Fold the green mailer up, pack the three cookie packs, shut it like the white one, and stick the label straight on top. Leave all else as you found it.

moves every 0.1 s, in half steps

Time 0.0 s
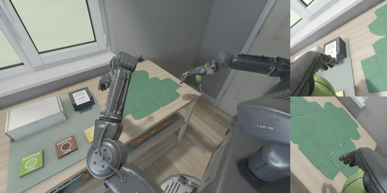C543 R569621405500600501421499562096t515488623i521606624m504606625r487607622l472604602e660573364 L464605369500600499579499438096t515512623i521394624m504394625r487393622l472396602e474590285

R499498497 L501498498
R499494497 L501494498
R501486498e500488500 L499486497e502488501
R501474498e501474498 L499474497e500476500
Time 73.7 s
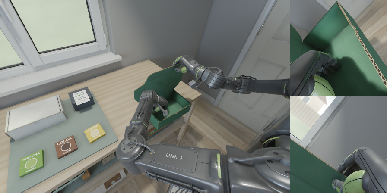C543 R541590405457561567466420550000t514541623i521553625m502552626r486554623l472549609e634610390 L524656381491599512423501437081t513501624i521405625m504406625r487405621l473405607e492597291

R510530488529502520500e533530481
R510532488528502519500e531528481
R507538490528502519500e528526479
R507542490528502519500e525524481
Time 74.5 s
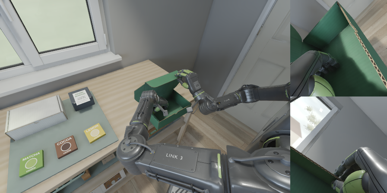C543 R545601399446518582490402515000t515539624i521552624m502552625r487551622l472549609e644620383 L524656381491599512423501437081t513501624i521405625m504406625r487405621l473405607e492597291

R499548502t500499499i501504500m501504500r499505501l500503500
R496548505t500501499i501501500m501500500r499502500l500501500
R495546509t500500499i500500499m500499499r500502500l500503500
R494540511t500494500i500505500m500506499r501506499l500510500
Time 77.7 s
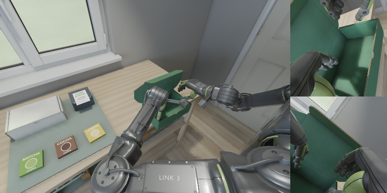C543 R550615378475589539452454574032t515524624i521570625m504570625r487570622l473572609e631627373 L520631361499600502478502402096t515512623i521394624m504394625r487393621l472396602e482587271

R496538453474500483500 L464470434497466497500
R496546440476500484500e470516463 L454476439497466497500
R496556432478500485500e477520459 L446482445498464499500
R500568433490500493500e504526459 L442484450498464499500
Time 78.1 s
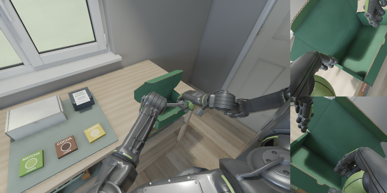C543 R550625366485596524448472580032t515524624i521570625m504570625r487570622l473572609e624630365 L511627350500600501501501400096t515512623i521394624m504394625r487393621l472396602e481582255

R504578440503502503500e532528464 L441488454498466499500
R505590458508500507500e547526471 L441488454500466500500
R497592476508500507500e546520481 L441486454500464500500
R489572501 L441488454500464500500
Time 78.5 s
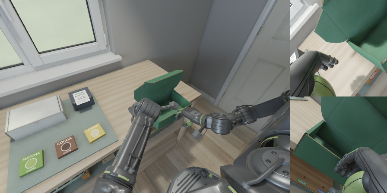C543 R549646356482594528449467579032t515524624i521570625m504570625r487570622l473572609e633635358 L496624338500600501531500405096t515512623i521394624m504394625r487393621l472396602e482577243

R480542523501500503500 L439488455499466502500
R476518536 L439488455498466499500
R474504542 L444488457498468499500
R476498543 L466492475500480500500
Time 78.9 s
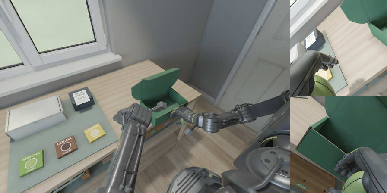C543 R544650363482594529449466579031t515524624i521570625m504570625r487570622l473572609e633635360 L484622330501600500551500414096t515512623i521394624m504394625r487393621l472396602e484572233

R476496543e486486523 L490496491
R476496543
R476498543 L504498501499500502500
R475498540
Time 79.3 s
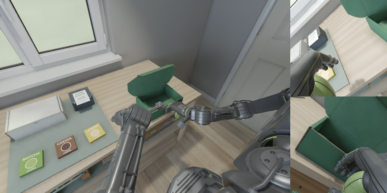C543 R538650373482594528449466579031t515524624i521570625m504570625r487570622l473572609e630632364 L483622329500600500554500416096t515512623i521394624m504394625r487393621l472396602e485571232

R474498542
R474498542
R475498540
R477496541e483484520
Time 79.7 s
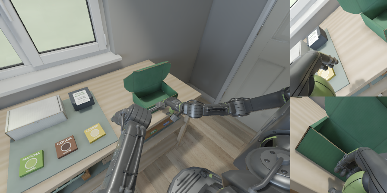C543 R531650382482594528449466579031t515524624i521570625m504570625r487570622l473572609e627630367 L483622329500600500554500416096t515512623i521394624m504394625r487393621l472396602e485571232

R482494536
R515476513499498502500
R549458490495496503500
R574450505486496504500
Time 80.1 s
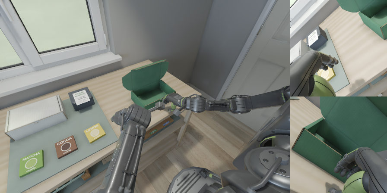C543 R536644384480595525448468579032t515524624i521570625m504570625r487570622l473572609e629628371 L483622329500600500554500416096t515512623i521394624m504394625r487393621l472396602e485572232

R582452534479494506500e578484539
R582454551477492505500e588474547
R581454555477492505500e589468543
R582456553477492507500
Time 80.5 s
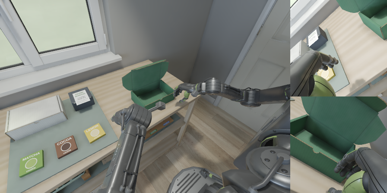C543 R553635395475596508445479581032t515524624i521570625m504570625r487570622l473572609e647623379 L483622329500600500554500416096t515512623i521394624m504394625r487393621l472396602e485571232

R582456553477494507500
R584464552481496509500
R586472554482498509500
R587482557484500510500
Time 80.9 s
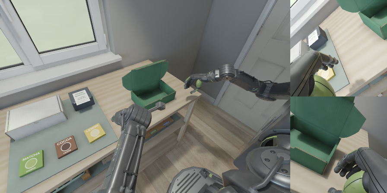C543 R571627406468595494444487582032t515524624i521570625m504570625r487570622l473572609e669615383 L483622329500600500554500416096t515512623i521394624m504394625r487393621l472396602e485571232

R586488559486502510500
R589492557489502509500
R589494557489504509500
R587494557488504511500e585424483
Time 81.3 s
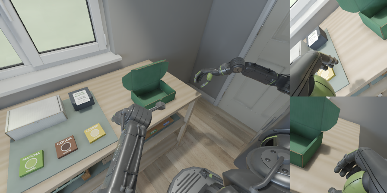C543 R589626419461591486446490584032t515524624i521570625m504570625r487570622l473572609e690602381 L483622329500600500554500416096t515512623i521394624m504394625r487393621l472396602e485571232

R587494557488504511500
R589492557488504511500
R582492553490504512500
R550494535
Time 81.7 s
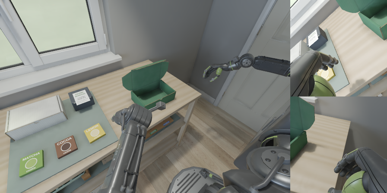C543 R607624431454587481449492586032t515524624i521570625m504570625r487570622l473572609e705584377 L483622329500600500554500416096t515512623i521394624m504394625r487393621l472396602e485572232

R515498511497502501500
hold
hold
hold
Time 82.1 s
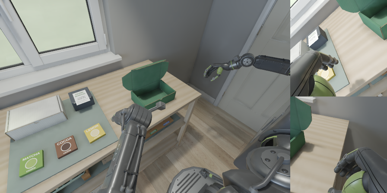C543 R607624431454586480450493586032t515524624i521570625m504570625r487570622l473572609e705582377 L483622329500600500554500416096t515512623i521394624m504394625r487393621l472396602e485572232

R501498496
L501498496
L501496496
hold
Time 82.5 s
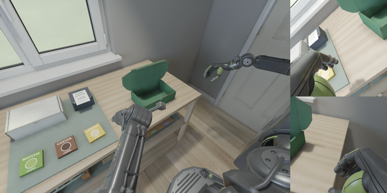C543 R607624431454586480450493586032t515524624i521570625m504570625r487570622l473572609e705582377 L483622329500600500554500416096t515512623i521394624m504394625r487393621l472396602e485571232

L501498498
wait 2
B502502500
B508510500
B517523499
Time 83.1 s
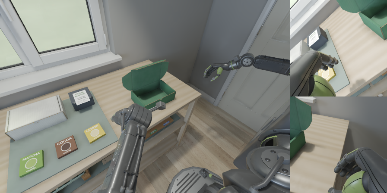C543 R606624431453586480450492586032t515524624i521570625m504570625r487570622l473572609e703582377 L482621329499600500554500416096t515512623i521394624m504394625r487393621l472396602e483571232

B526534499
B533542499
B536545499
B535544499
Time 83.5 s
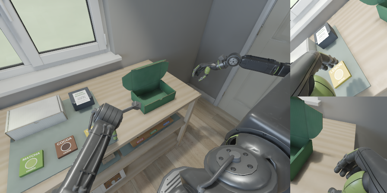C543 R587624431454586481450493586032t515524624i521570625m504570625r487570622l473572609e682582377 L463622329500600500554500416096t515512623i521394624m504394625r487393621l472396602e461571233

B530539499
B523530499
B515519499
hold
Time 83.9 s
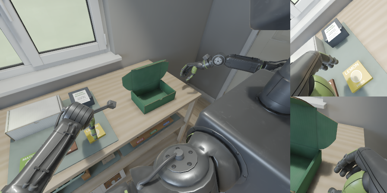C543 R566624432454587481450493586032t515524624i521570625m504570625r487570622l473572609e665581378 L442622331500600500554500416096t515512623i521394624m504394625r487393621l472396602e444571234

hold
hold
hold
hold
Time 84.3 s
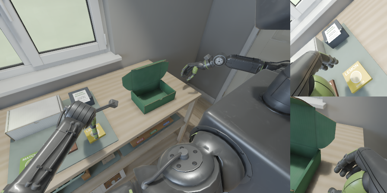C543 R568624432453586481450493586032t515524624i521570625m504570625r487570622l473572609e665582378 L444621331499600500553500415096t515512623i521394624m504394625r487393621l472396602e444571234

hold
hold
hold
hold
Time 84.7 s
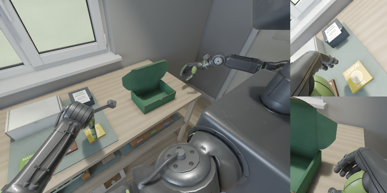C543 R567624432454586481450493586032t515524624i521570625m504570625r487570622l473572609e665582378 L442622331500600500554500416096t515512623i521394624m504394625r487393621l472396602e444571234

L493522517500496500500
L485548535500492500500
L480560542498492499500
L480558542498492499500
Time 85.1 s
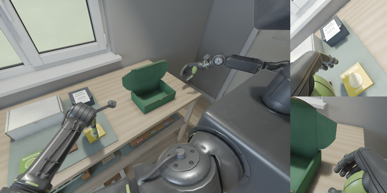C543 R567624432454586481450493586032t515524624i521570625m504570625r487570622l473572609e665582378 L440628336500600500556500417096t515512623i521394624m504394625r487393621l472396602e442577241

L481558540500492500500
L482552536502492501500
L489532522
L498510506500498500500
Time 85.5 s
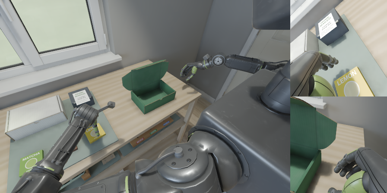C543 R567624432454586481450493586032t515524624i521570625m504570625r487570622l473572609e665582378 L436641344501600499561499421096t515512623i521394624m504394625r487393621l472396602e441584249

L501498498
hold
hold
hold
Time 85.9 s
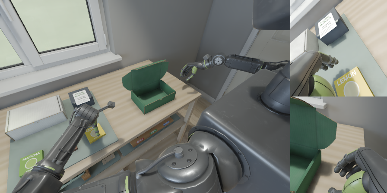C543 R567624432454586481450493586032t515524624i521570625m504570625r487570622l473572609e665582378 L436641344501600499561499421096t515512623i521394624m504394625r487393621l472396602e441584249

L499534497
L499566497
L501568498
L499548497
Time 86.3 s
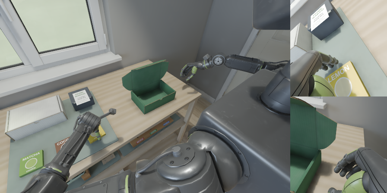C543 R567624432454586481450493586032t515524624i521570625m504570625r487570622l473572609e665582378 L436653344501600499561499421096t515512623i521394624m504394625r487393621l472396602e442588250

L501526498
hold
hold
Lt500490501i500505501m501506500r500506500l500504502
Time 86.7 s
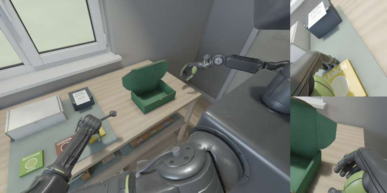C543 R567624432454586481450493586032t515524624i521570625m504570625r487570622l473572609e665582378 L436655344500600499561499421096t515512623i521395624m503394625r487393622l472396602e443589251

Li500512501m501512500r500512500l500508505
Lt500491501i500513501r500512500
Lt500494500i500504500m500511500r500505500
Lt500498500i500498500m500506500r500504500l500501500
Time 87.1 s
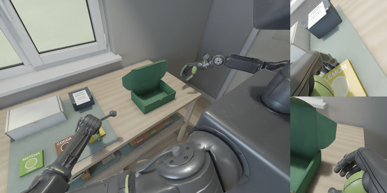C543 R567624432454586481450493586032t515524624i521570625m504570625r487570622l473572609e665582378 L436655345500600499561499421083t515502624i521405625m504404625r487405622l472404606e443589251

Lm500506500l500501501
Lt499494501i500504500m500501500r500501500l500504502
Lt499489501i500507500m500502500r500502500
Lt500485502i500508501m500503501
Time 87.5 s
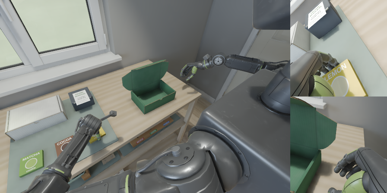C543 R567624432454586481450493586032t515524624i521570625m504570625r487570622l473572609e665582378 L436655344500600499561499421081t515501624i521405625m504404625r487405621l472407608e443589251

Lt500487501
Lt500487501i500508501m500505501r501503500l500502501
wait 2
L503460499
L510422503e490468499
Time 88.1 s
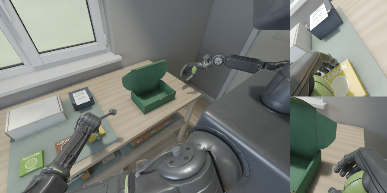C543 R567624432454586480450493586032t515524624i521570625m504570625r487570622l473572609e665582378 L436650344500600499561499421079t515499625i521406625m504405625r488406621l472410609e442588250

L531416520500502500500r500504501e490476520
L558438537500504500500e492494539
L576458551500506500500
L585468556500506500500r500502500
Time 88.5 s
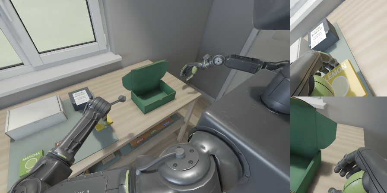C543 R567624432454586481450493586032t515524624i521570625m504570625r487570622l473572609e665582378 L449638353500600499559499419079t516499625i521406625m504406626r487406622l472410609e441586258

L589474557500506500500
L589476557500506500500
L589476557500506500500
L589480556e521512593
